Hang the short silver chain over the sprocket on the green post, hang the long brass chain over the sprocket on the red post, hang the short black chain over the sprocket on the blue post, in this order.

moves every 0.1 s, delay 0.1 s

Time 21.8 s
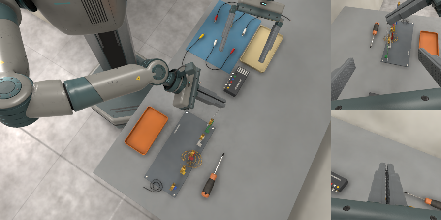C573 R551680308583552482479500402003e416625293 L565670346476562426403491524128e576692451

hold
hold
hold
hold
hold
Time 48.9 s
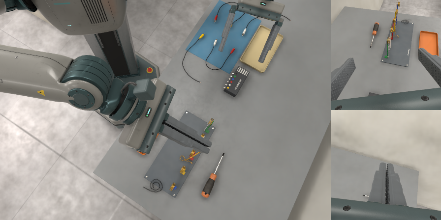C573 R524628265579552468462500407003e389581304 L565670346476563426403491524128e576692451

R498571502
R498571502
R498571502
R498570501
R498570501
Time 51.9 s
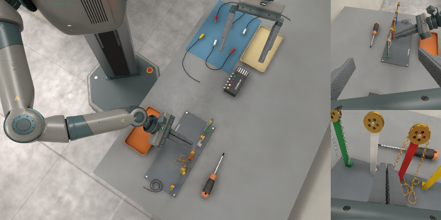C573 R529737282579553468462500407003e398671288 L565670346476563426403491524128e576692451

R472522532
R474514530
R480509523
R488505514
R494502507
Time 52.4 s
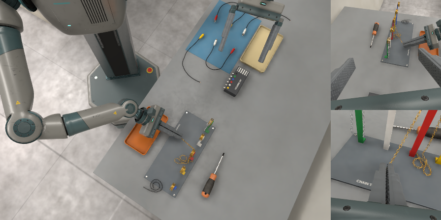C573 R519747294579552468462500407003e389683290 L565670346476562426403491524128e576692451

hold
hold
hold
hold
hold
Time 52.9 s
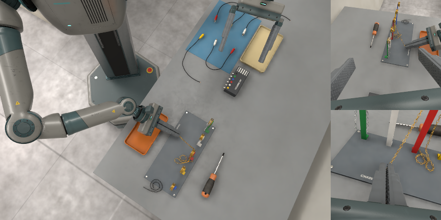C573 R518747295579553468462500407003e389684290 L565670346476562426403491524128e576692451

hold
hold
hold
hold
hold
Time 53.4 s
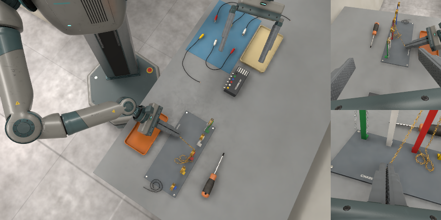C573 R518747294579553468462500407003e389684290 L565670346476563426403491524128e576692451

hold
hold
hold
hold
hold
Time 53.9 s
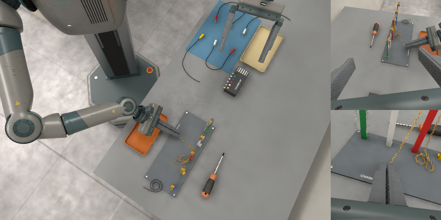C573 R518747294579553468462500407003e389684290 L565670346476563426403491524128e576692451

hold
hold
hold
hold
hold
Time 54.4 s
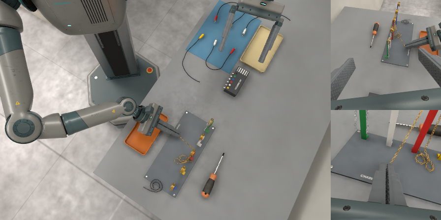C573 R518747295579553468462500407003e389684290 L565670346476563426403491524128e576692451

hold
hold
hold
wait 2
R499499501500500500513
hold
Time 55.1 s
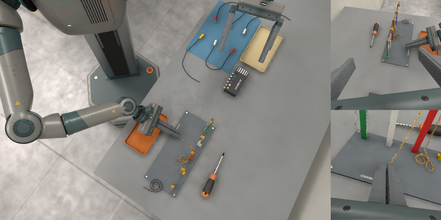C573 R518747295579553468462500407011e389684290 L565670346476563426403491524128e576692451

hold
hold
R498494501
R496485502e497492496
R492477501e494487494
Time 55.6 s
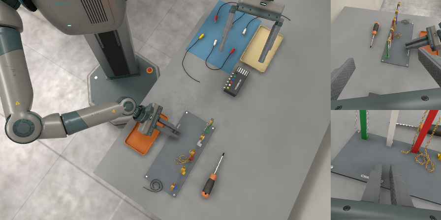C573 R518746295579553468462500407016e389683290 L565670346476562426403491524128e576692451

R488473499
R484475492500501500534
R478483484
R470490473500503500500
R462496464500503500500
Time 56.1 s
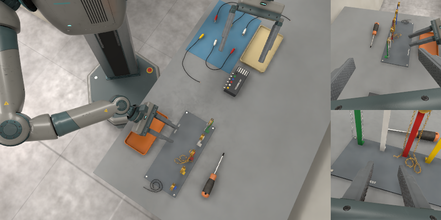C573 R512738292578553467461500408050e384677287 L565670346476562426403491524128e576692451

R456498456500504500500
R452499451500504500500
R451499450500505501500
R450499449500505501500
R450498449500505501500
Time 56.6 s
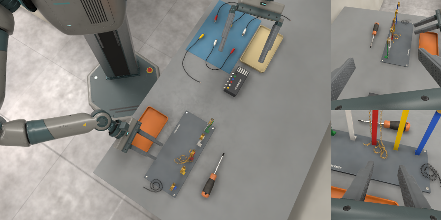C573 R492738271576553462455500410050e363671285 L565670346476562426403491524128e576692451

R450498449500504500500
R452499452500504500500
R456499456500504500500
R463499464
R472499473500503500500
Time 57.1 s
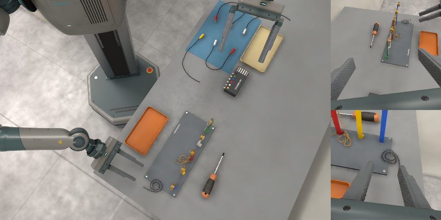C573 R475737253573554459451500413050e349666286 L565670346476562426403491524128e576692451

R482498482
hold
hold
hold
hold
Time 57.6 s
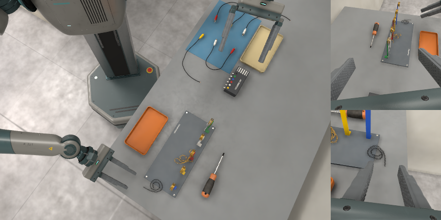C573 R469737247573554457449500414050e344664287 L565670346476562426403491524128e576692451

R505503497500500500464
R512507493500501500500
R522513488
R528517484500502500500
R531518483500502500500
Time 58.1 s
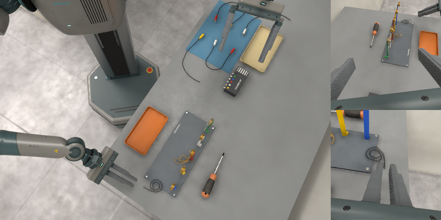C573 R475741243572554456448500414014e351667286 L565670346476563426403491524128e576692451

R529518484500502500500
R522516487500502500500
R514515491
R507514496
R503513499
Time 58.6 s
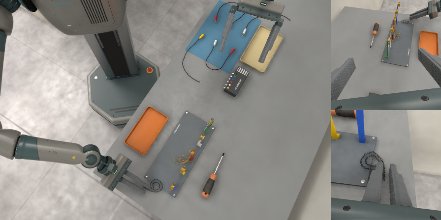C573 R484748238571554455446500416014e363672285 L565670346476563426403491524128e576692451

R500508500
hold
R499501501
hold
hold
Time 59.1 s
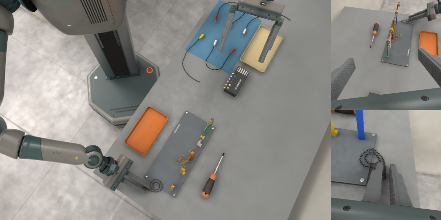C573 R484751238571554455446500416014e363674286 L565670346476562426403491524128e576692451

R499500501500500500486
hold
hold
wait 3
R499490501
R499479501
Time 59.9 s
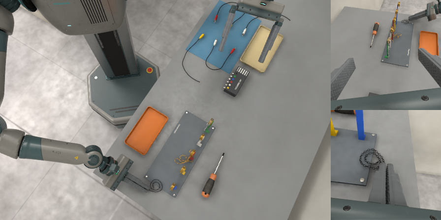C573 R484751238571554455446500416003e363674286 L565670346476562426403491524128e576692451

R502462500
R505451500
R510441500e506453491
R515435499e510447492
R518432499499500499500e513443494
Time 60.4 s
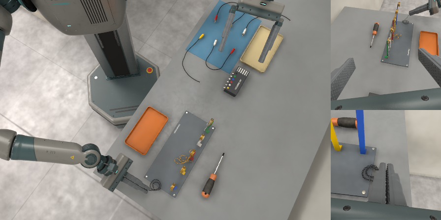C573 R486736238571554455446500416003e363662283 L565670346476562426403491524128e576692451

R520430499e518439496 Le500499500
R520431499e519437499
R521431499e522438502
R522431498500499500500
R524432499
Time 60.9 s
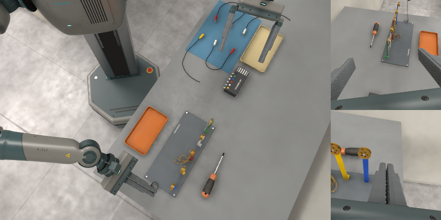C573 R495706237572553454446500416003e371633282 L565670346476563426403491524128e576692451

R523437499499499499500
R521444499
R516457500
R511468499
R506482500
